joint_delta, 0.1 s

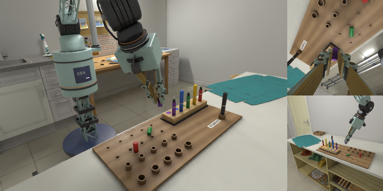R joints 10 60 70 29 63 33, 963 -25 175, -8 45 -89, -86 -48 -17, 16. Torso joints 227. Base. Camera 1399 -447 440, -72 58 -39, 64 76 -5

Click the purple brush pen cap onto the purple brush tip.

R504545419539626539484 B500500500
